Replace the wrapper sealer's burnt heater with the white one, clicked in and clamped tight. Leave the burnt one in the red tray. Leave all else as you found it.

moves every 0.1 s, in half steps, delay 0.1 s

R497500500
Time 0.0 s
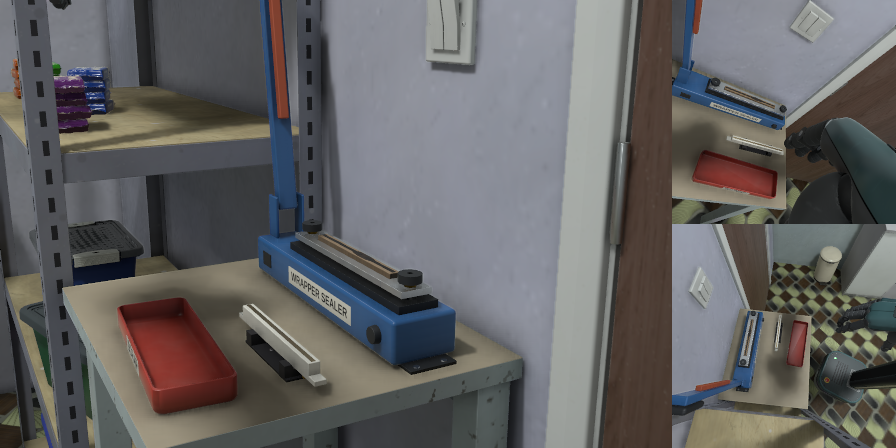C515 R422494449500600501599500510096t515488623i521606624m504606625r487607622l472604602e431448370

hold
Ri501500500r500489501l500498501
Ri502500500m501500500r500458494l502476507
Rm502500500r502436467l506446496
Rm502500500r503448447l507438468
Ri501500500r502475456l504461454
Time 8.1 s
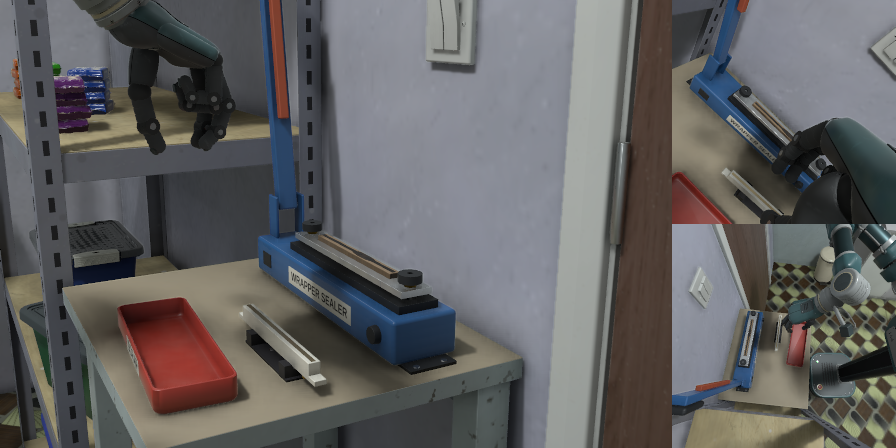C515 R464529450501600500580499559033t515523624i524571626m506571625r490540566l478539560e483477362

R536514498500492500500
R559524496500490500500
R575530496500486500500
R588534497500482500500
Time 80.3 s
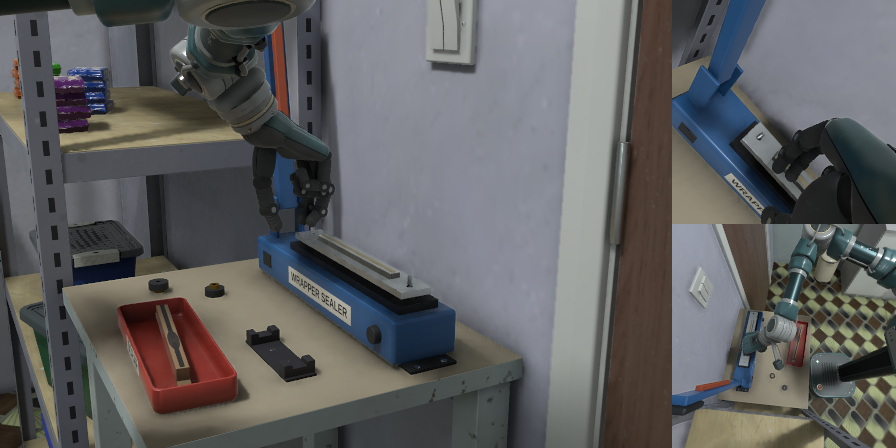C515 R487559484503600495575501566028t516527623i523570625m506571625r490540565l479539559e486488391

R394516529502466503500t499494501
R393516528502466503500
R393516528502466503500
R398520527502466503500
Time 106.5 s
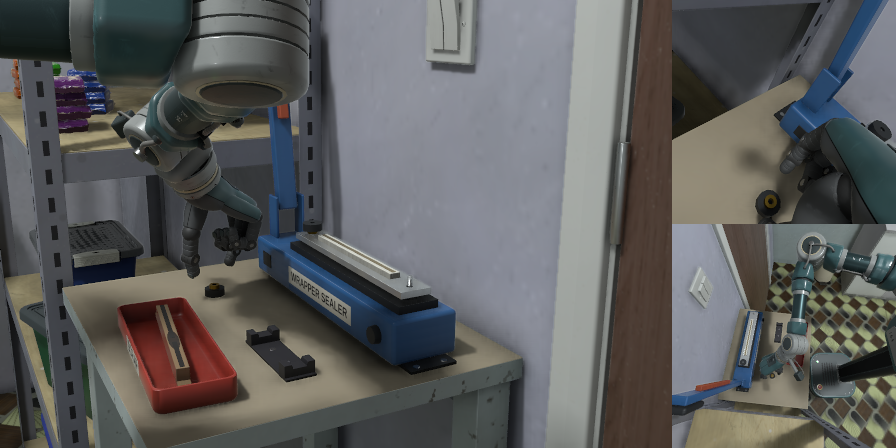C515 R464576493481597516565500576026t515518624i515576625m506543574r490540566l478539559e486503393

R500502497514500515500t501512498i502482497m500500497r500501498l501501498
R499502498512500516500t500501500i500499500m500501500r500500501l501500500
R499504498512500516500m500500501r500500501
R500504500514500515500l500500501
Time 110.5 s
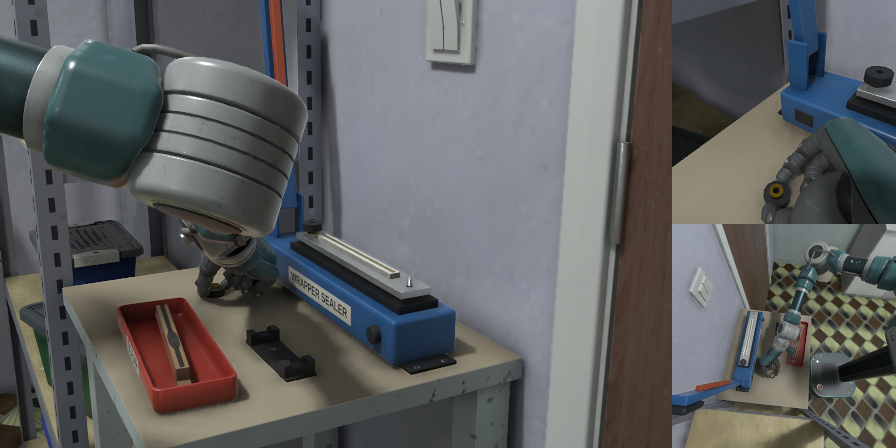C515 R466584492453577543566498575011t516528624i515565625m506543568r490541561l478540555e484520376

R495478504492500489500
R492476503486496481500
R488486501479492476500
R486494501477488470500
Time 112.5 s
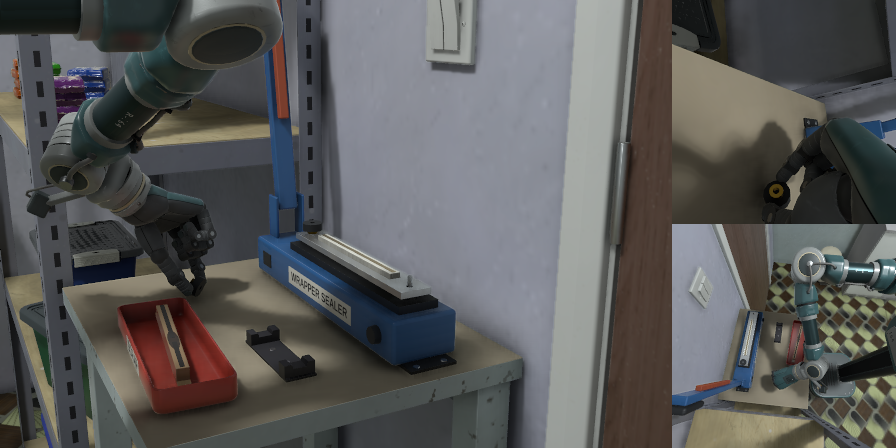C515 R457581490549586487529498596011t516528624i516565625m506543568r490541561l478540555e476495422

R491504502487500462500
R491504502487500462500
R492504503490500463500e467536542
R494504502492500473500e480540523
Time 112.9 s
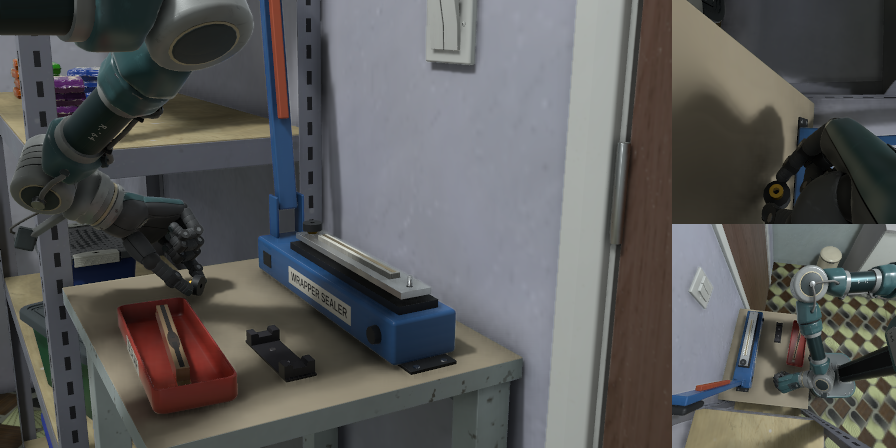C515 R457581490568571481528498596011t516528624i516565625m506543568r490541561l478540555e470496431

hold
R499498498499500496500
hold
hold
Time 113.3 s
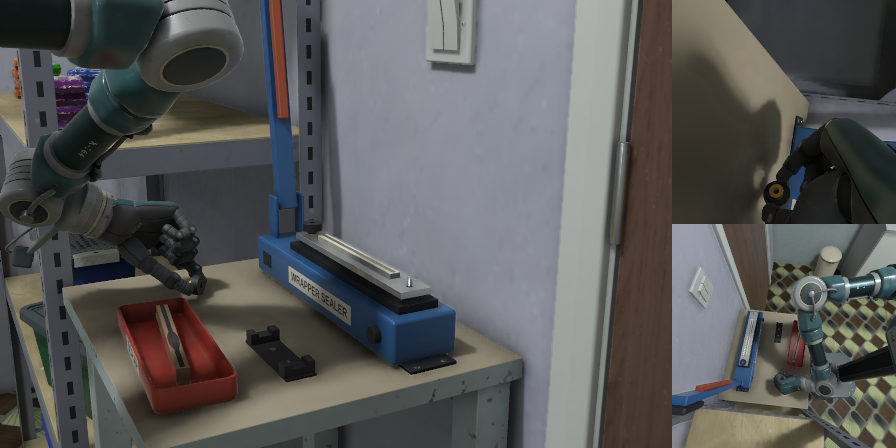C515 R457581490574564479528498596011t516528624i516565625m506543568r490541561l478540555e467501434

R497502502
R496508501e502518496
R494510499e506526491
R496510498e504524492
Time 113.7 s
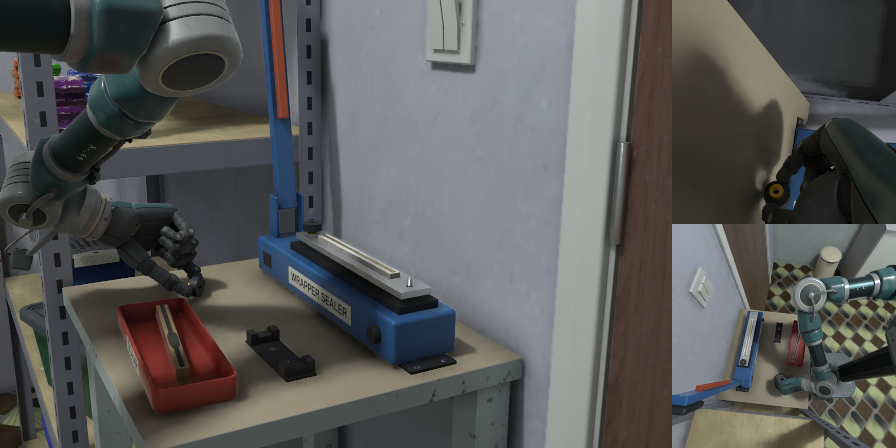C515 R457583490574564479528498596011t516528624i516565625m506543568r490541561l478540555e467504434

Re504518492
Rt502504499i500496499
hold
hold
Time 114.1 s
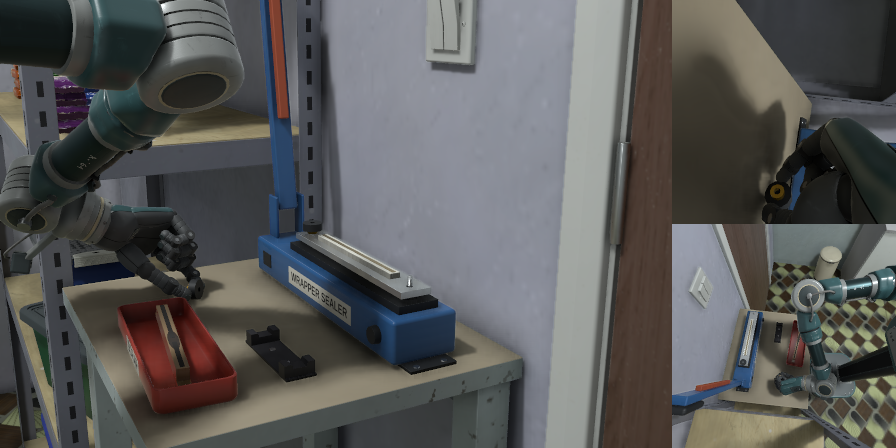C515 R456583490574564479528498596011t516528624i515564625m506543568r490541561l478540555e468506433

R498502501t501503500i500497500
Rt500501500i500499500
Rt499500500i500501500
Rt499499500i500502500
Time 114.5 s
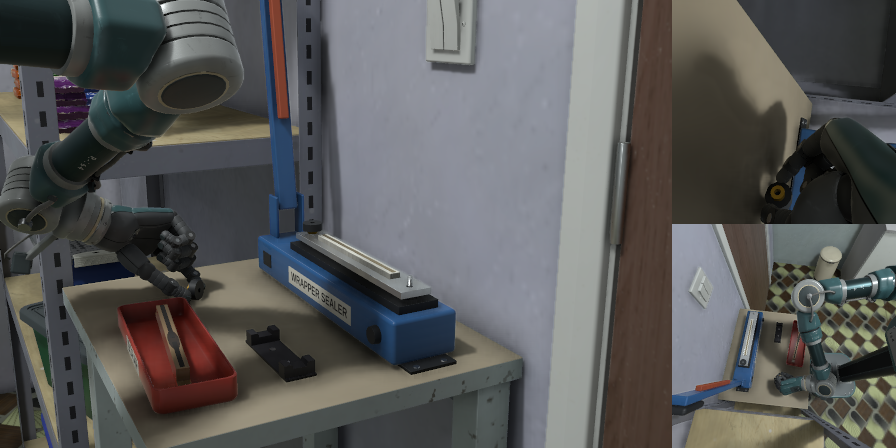C515 R456584490574564479528498596012t516527624i515565625m506543568r490541561l478540555e468506433

Rt500498500i500503500
Rt500497500i500503500
Rt500494500i500506500m500500501r500500501l500500501
Rm500500502r500500502l500499502
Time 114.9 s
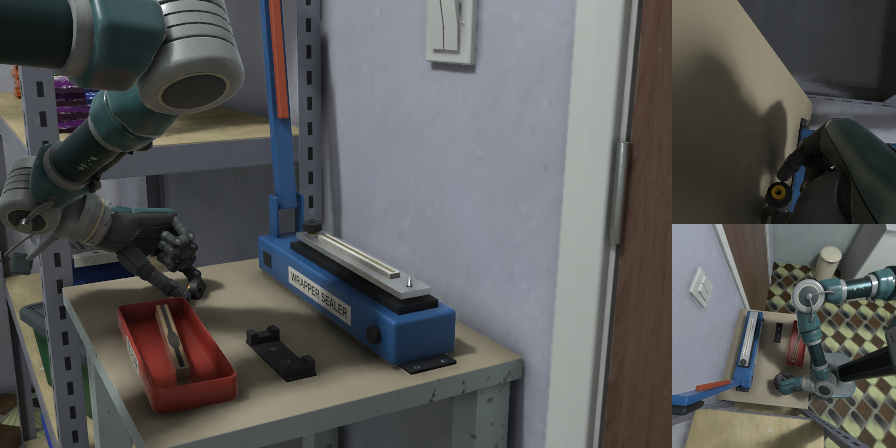C515 R456584490574564479528498596016t516525624i515568625m506543568r490541561l478540555e468506433

Ri500504500m500499503l501499503
Rm500500504r500500502l501499503
R499496498m500501504r500500502
R499488498m500501503r500500502e505500494
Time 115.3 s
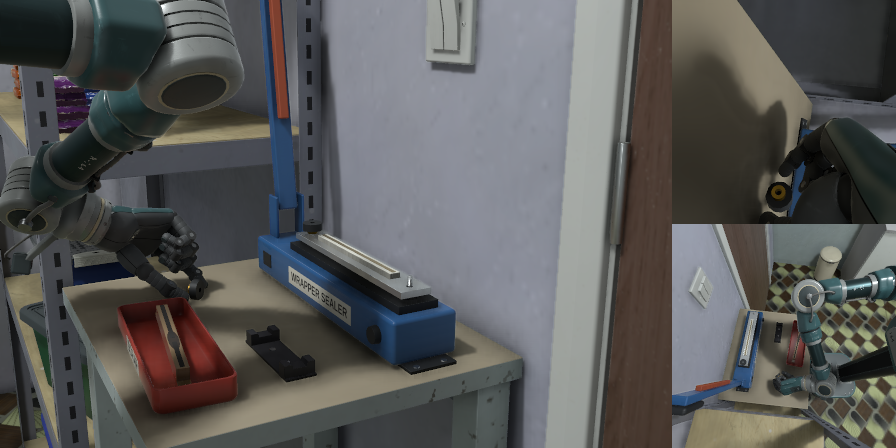C515 R456583490574564479528498596022t515521624i515573625m506543573r490541564l479539559e468506433

R499480498502500503500r500500502l500500501e510496487
R500472500505500516500e524490469
R503468500510500530500r500499501e537484450
R505476496510500537500
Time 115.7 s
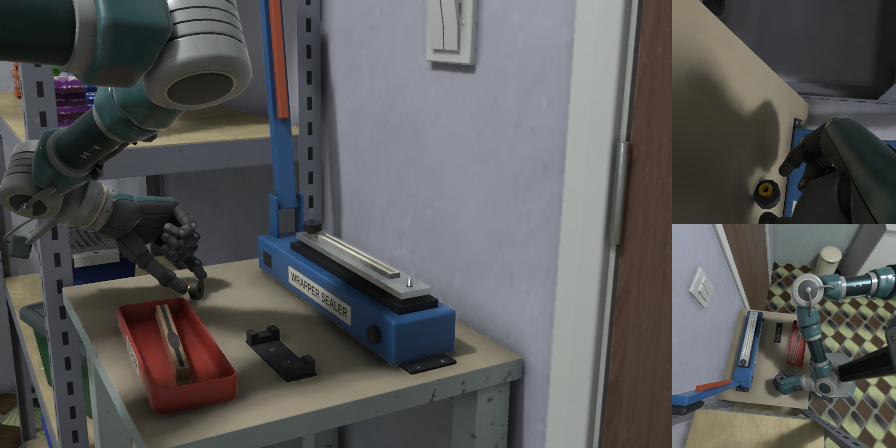C515 R456579490566572482529498596022t515521624i515573625m506544574r490541565l479539559e472504427

R505488496512500539500
R503496498512500539500
R504496499513502538500
R503496498513502538500
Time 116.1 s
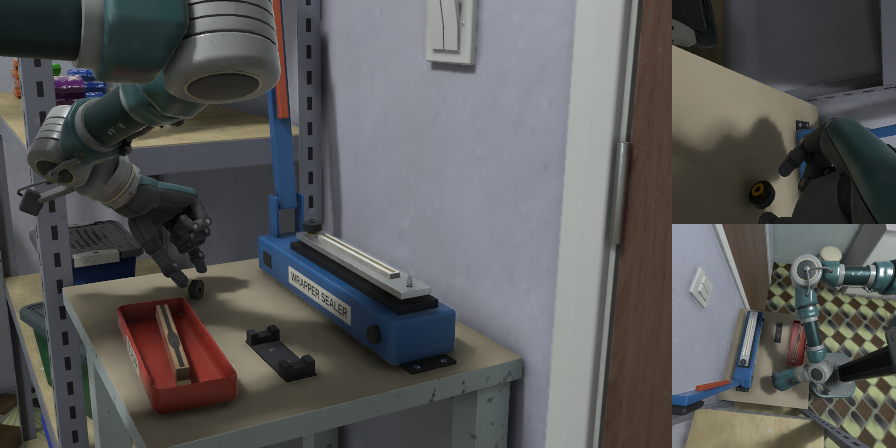C515 R457578490544589488529498596023t515521624i515573625m506543574r490540566l479539559e480503414

R503496498512500539500
R503496498512500539500
R504498499512500539500
R504498499513500538500e515522434
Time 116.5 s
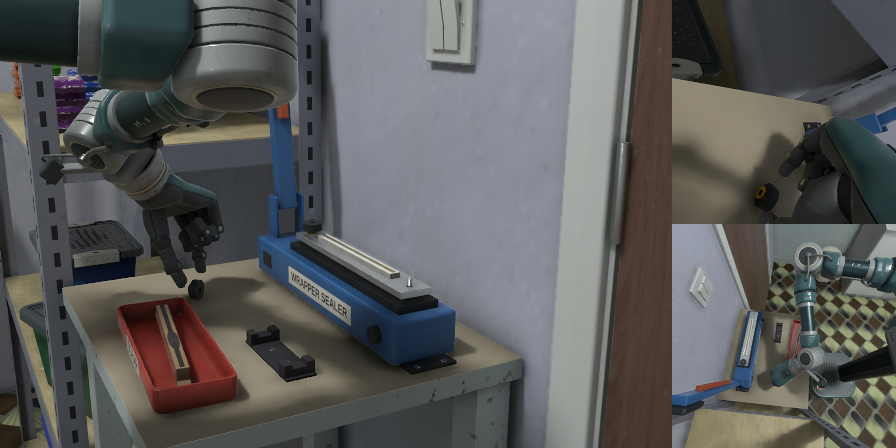C515 R457578490522597495530498595023t515521624i515573625m506544574r490540566l479539559e483504405

R506498498513500538500
R506500498512500539500
R504500499512500539500
R504502499512500539500
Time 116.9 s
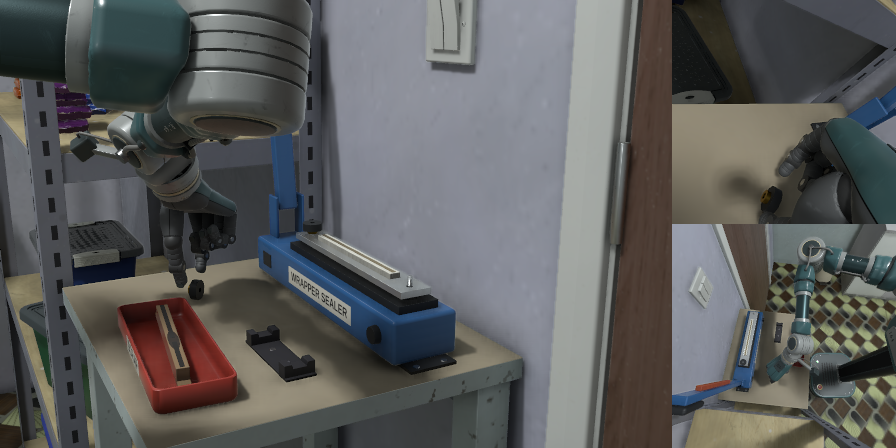C515 R458578490495600504531498595023t515521624i515573625m506544574r490540566l479539559e486507392

R503502498512500539500
R503502498512500539500
R503502498512500539500
R503502498512500539500
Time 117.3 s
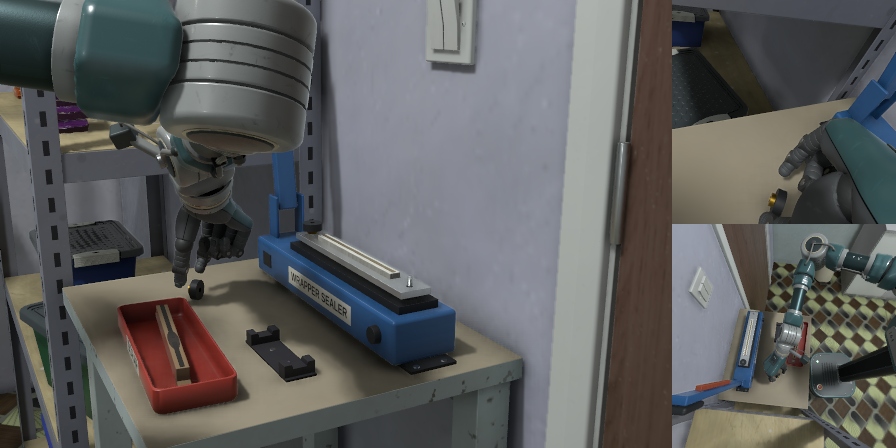C515 R458578489465593513531498595023t515521624i515573625m506544574r490540566l479539559e486509383

R504502499513500538500
R503504500513500538500e492544473
R503502500511502534500
R499500498507500522500
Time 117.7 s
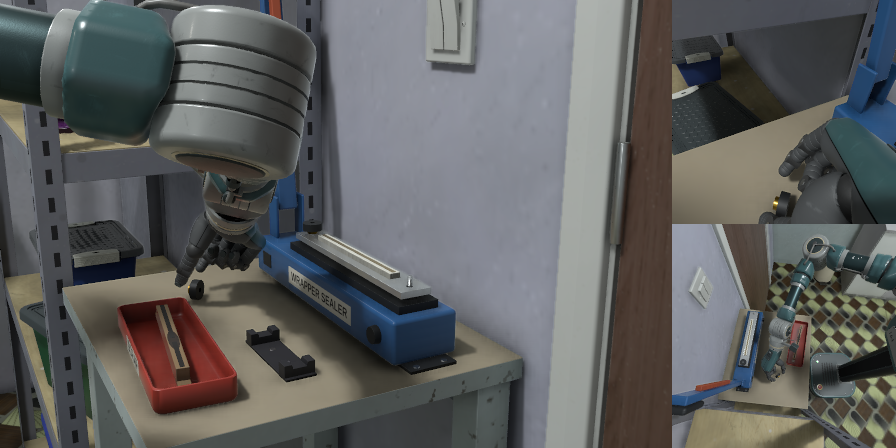C515 R459578490445581520532498595023t515521624i515573625m506544574r490540566l479539559e486512380

hold
hold
hold
hold
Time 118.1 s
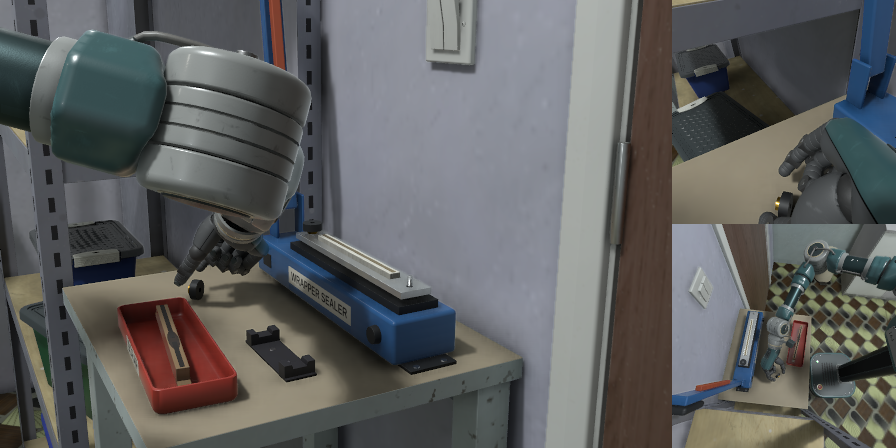C515 R459578489440577522532498595023t515521624i515573625m506544574r490540566l479539559e484518377

R500500500
R505508496
R511514494500498500500
R506516495
R502514499500498500500
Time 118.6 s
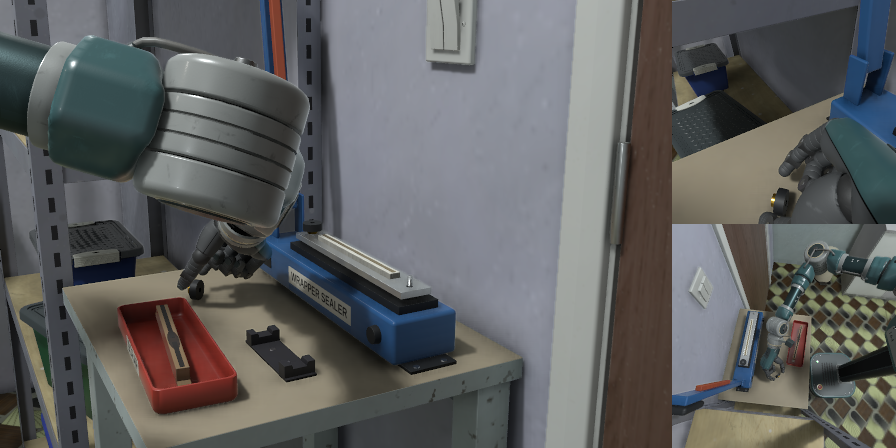C515 R460580489439577521531498595023t515521624i515573625m506544574r490540566l479539559e484521377

R496514501e492524499
R496512501e490526497
R497510500e493520498
hold
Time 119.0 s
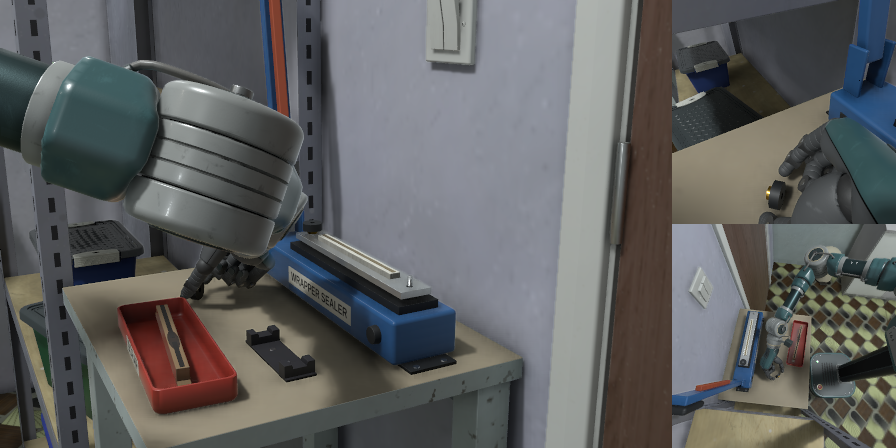C515 R460583488439576521531498595023t515521624i515573625m506544574r490540566l479539559e482524376

hold
Rt500503500i500497500
Rt500505500i500491500
Ri500495500
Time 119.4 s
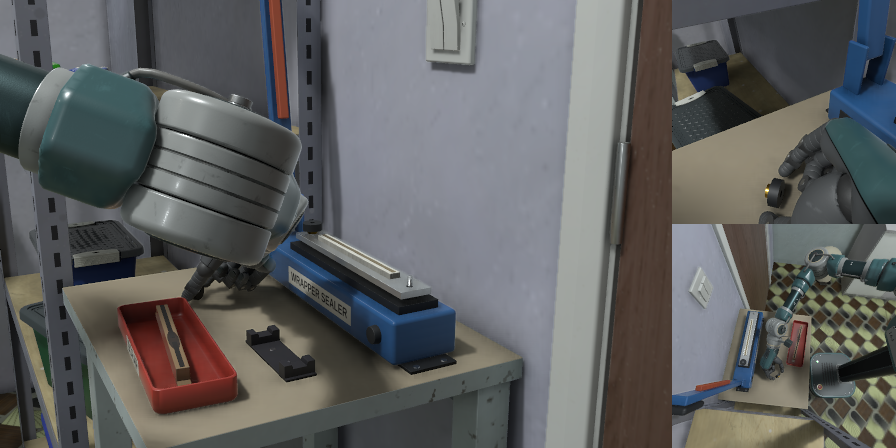C515 R461583488439576521531498595019t516523624i515570626m506544574r490540566l479539559e482525376

Rt500505500i500494500
Rt500504500i500496500
Rt500504500
Rt500501499
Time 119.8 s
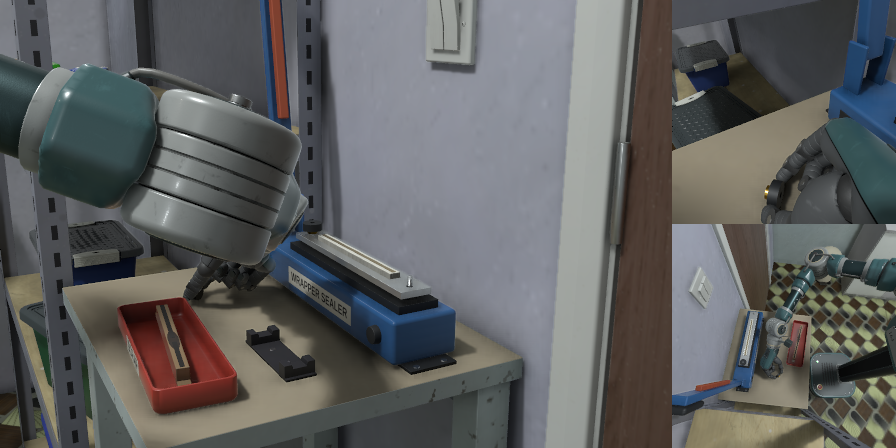C515 R461583488439576521531498595012t516527625i515565626m506544574r490540566l479539559e482525376

Rt500505498i501494498m500500498r500501499l500500499
Rt500507498i501492497m500500497r500500497l501500497
Ri501492498m500500497
Rt500508499m500500497r500500497
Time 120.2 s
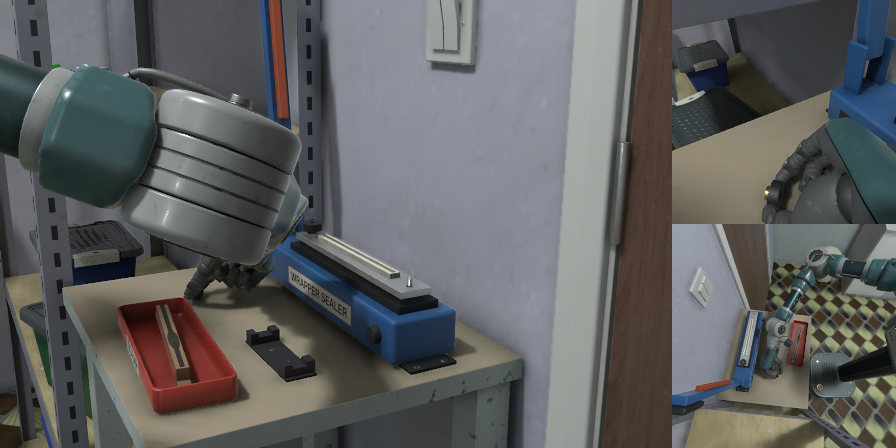C515 R461583488439576521531498595011t515528624i516563625m507544572r490540563l479539557e482525376

Rm500500497r500500497l500500498
Rm500500497l500500498
R497498500m500500497r500500497l500500498
R497494500499500498500m500500497l501501498
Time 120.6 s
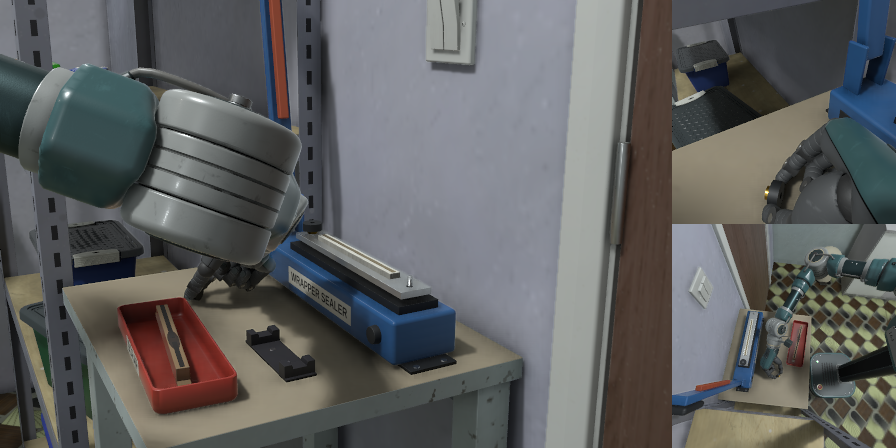C515 R461583488439576521531498595010t515528624i515563626m507544568r490540560l479539555e482525376

R496488501498500494500
R494486502496500481500t501507498m500500497r500501498l500501499
R491490502492500469500
R490492503487500462500
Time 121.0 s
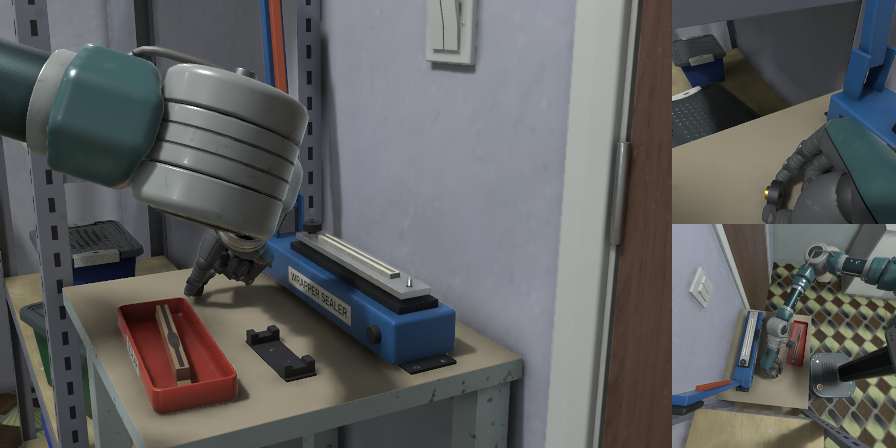C515 R461581488448584519530498595010t515528624i515563626m507544565r491541558l479540553e485517378

R488496501486500461500m500501500r499501499l500501499
R490496503488500461500
R491498502490500460500
R491498502490500460500
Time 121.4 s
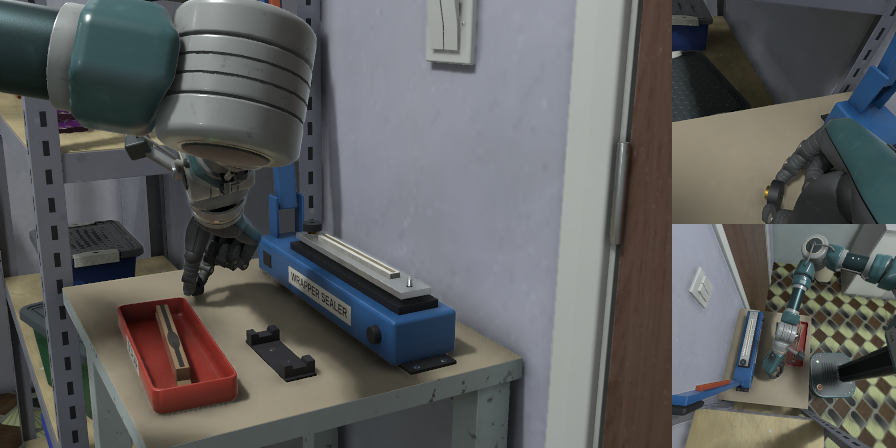C515 R460581489469595512530498595011t515528624i515563626m507545564r490541557l478541552e486511383

R491498502488500461500
R491498504488500461500
R491498504488500461500
R490498503488500461500
